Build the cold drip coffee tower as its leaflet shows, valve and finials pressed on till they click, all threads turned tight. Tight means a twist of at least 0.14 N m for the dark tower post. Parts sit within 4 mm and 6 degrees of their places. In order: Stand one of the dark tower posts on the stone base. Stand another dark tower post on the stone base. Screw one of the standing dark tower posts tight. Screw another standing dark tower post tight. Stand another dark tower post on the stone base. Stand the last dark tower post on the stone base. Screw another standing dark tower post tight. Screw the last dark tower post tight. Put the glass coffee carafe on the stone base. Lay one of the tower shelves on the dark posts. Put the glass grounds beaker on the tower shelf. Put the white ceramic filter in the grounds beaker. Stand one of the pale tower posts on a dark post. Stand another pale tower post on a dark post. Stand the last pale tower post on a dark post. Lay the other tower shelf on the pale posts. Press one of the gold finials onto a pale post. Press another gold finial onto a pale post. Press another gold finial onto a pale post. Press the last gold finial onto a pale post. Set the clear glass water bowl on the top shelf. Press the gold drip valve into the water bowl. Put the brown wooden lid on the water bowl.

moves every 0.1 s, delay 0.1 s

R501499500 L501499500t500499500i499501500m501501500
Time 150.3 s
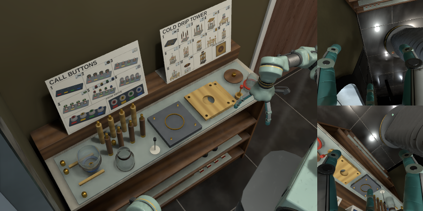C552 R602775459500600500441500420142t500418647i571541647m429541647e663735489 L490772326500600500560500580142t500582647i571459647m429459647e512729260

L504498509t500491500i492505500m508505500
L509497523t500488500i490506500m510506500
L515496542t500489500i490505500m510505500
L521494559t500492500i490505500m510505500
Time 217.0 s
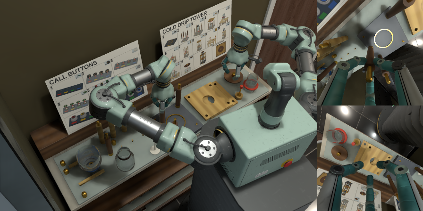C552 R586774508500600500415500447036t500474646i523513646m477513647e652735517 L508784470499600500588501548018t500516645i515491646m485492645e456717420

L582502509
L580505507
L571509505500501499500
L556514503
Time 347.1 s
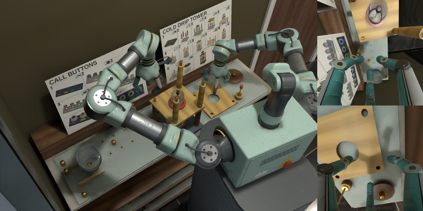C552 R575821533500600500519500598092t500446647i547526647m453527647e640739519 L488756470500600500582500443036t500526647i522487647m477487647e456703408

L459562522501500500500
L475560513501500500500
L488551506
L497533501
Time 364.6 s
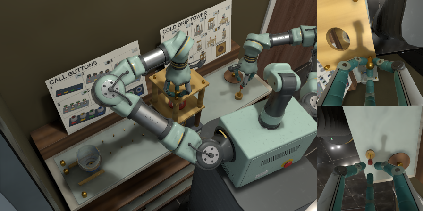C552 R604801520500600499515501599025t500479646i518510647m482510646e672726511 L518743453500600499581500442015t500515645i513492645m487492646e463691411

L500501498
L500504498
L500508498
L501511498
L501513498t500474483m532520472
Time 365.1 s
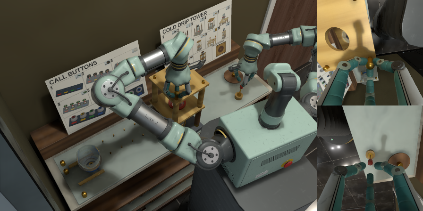C552 R604801520500600499515501599025t500479646i518510647m482510646e672726511 L518744453500600499581500442015t500515645i513492645m487492646e463692411

L501515499
L500514499
L500513499
hold
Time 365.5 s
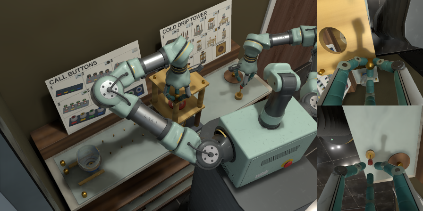C552 R604801520500600499515501599025t500479646i518510647m482510646e672726511 L519748453500600499581500442015t500515645i513492645m487492645e462694412

Li468519473m533519473
R499499500
hold
hold
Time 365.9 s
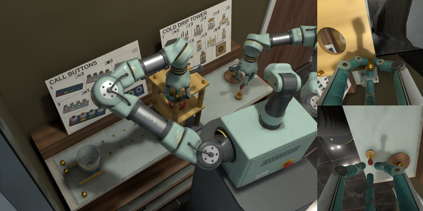C552 R604801520500600499515501599025t500479646i518510647m482510646e672726511 L519749453500600499582500442014t500515644i513494644m487492645e462694412

L500504499
L500500499
L500497499500500500500
L500494499
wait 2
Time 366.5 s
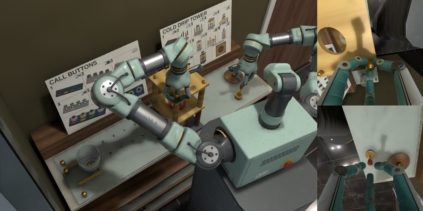C552 R604802520500600499515501599025t500479646i518510647m482510646e672726511 L519749453500600499582500442014t500515644i514494644m487492645e462694412

hold
hold
hold
L501500499
L501502499
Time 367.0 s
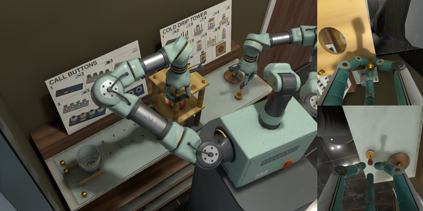C552 R604801520500600499515501599025t500479646i518510647m482510646e672726511 L519748453500600499582500442014t500515644i514494644m487492645e462694412

hold
L500501499
hold
hold
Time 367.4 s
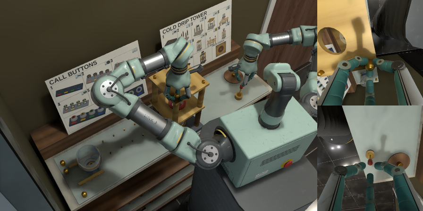C552 R604801520500600499515501599025t500479646i518510647m482510646e672726511 L519749453500600499582500442014t500515644i514494644m487492645e462694412

Lt500481489i474513482m525516481
Lt500493497i490505495m509506495
Lt500501500i501500500m499500500
L501497499t500502500i501499500m499499500
L501486499t500503500i502499500m498499500
L499471498t500503500i503498500m497498500
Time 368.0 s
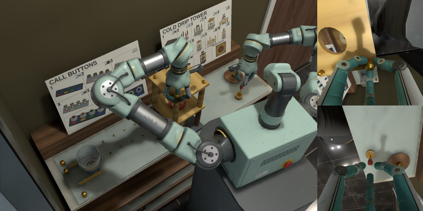C552 R604801520500600499515501599025t500479646i518510647m482510646e672726511 L519748453500600499582500442019t500518645i516493645m485490646e462694412

L491458492500496500500t500506500i505496500m495497500
L481456485500491500500t500505501i504496501m495498501
L467479475500484500500
L455509468500479500500i502498501
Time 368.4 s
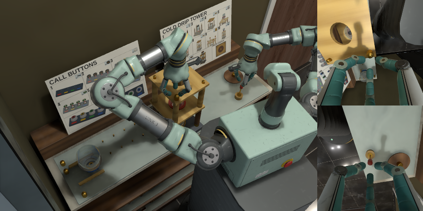C552 R604801520500600499515501599025t500479646i518510647m482510646e672726511 L515737451500600499584500447030t500524646i520490646m480488646e463690407

L448534463500476500500t500501501e471536445
L444545461500474501500
L445547461500474501500
L446548460500474501500i500499500
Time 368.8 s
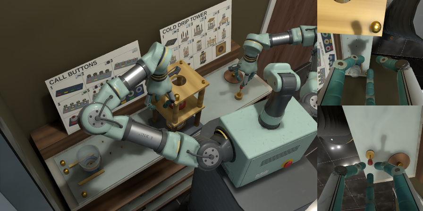C552 R604801520500600499515501599025t500479646i518510647m482510646e672726511 L499746440500600500596500470033t500525647i521488646m479488647e455698390

L446548461500474501500
L446548461500474500500m499500500
L446548461500474500500
L446548461500474501500
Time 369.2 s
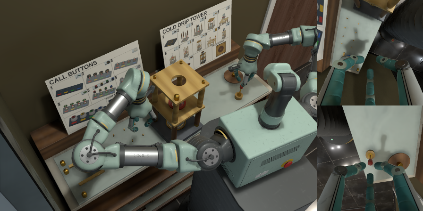C552 R604801520500600499515501599025t500479646i518510647m482510646e672726511 L481762428500600500600500499033t500525647i521487646m479488647e449717370

L445548461500474501500
L445548462500474501500
L445548462500474501500
L445548461499474501500e521543460
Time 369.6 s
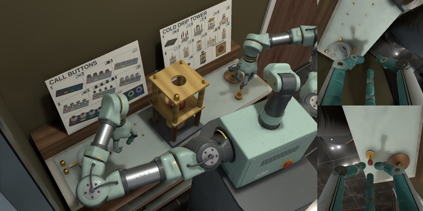C552 R604801520500600499515501599025t500479646i518510647m482510646e672726511 L463778416501600500596499527034t500525647i521487646m478488647e452737351

L445548461499474501500e522533462
L445548461499474501500e521527468
L444548461500474501500
L444548461500474502500
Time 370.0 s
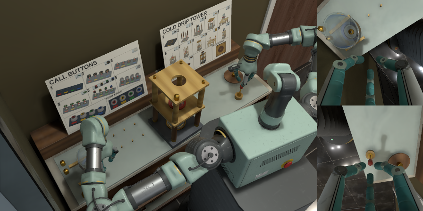C552 R604801520500600499515501599025t500479646i518510647m482510646e672726511 L446793404501600500584499554034t500525647i521487646m478488647e459749338

L445548462500475502500
L449547465500477502500e507504491
L460544473500482501500e502497496
L473538481500487501500e499493499
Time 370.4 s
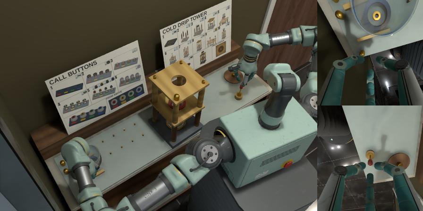C552 R604801520500600499515500599025t500479646i518510647m482510646e672726511 L429809392501600500567499574034t500525647i521487646m478488647e464754332

L485525490e498494501
hold
hold
hold
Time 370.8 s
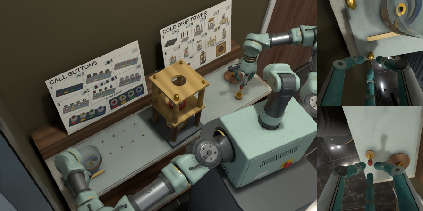C552 R604801520500600499515500599025t500479646i518510647m482510646e672726511 L423818389501600500560500580034t500525647i521487646m478488647e464752332

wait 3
L502498500
L502497500
hold
hold
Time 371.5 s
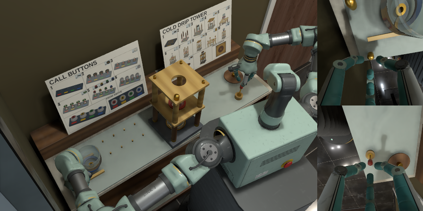C552 R604801520500600499515500599025t500479646i518510647m482510646e672726511 L423818389500600500560500580034t500525647i521487646m478488647e464752332

hold
L502509500
L503519500
L503527499e496498505
L502527499e495493505
